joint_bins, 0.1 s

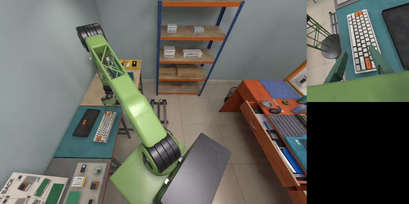R joints 15 65 108 37 52 5, 678 -48 94, -42 60 -68, 82 57 0, 60. Torso joints 877. Base. Camera -12 137 992, 40 -48 -78, -77 -64 0

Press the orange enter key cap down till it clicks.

129 123 134 129 127 127 227 128 128 128 128
